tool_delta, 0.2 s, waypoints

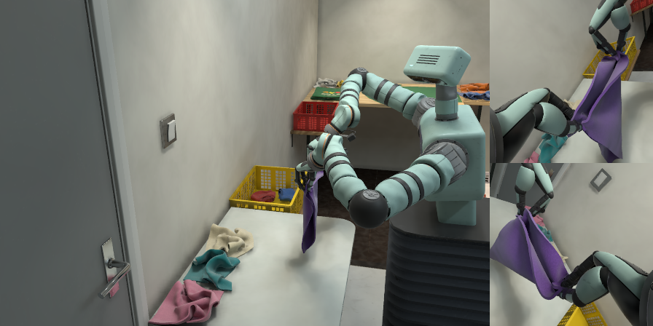R 227 611 1545, -9 100 -1, -99 -9 -9, 0, tips 10 25 104, 17 36 103, 6 39 106. L 176 621 1378, 6 99 14, 74 5 -67, 0, tips 12 -32 105, 18 -43 106, 3 -42 105. Base. Camera 997, -1 36 93, 100 3 0

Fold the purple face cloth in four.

R501500500500500500501t505522492i499491495m498492495 L500500500501500500500t503476489i499495501m501507496 B500501500
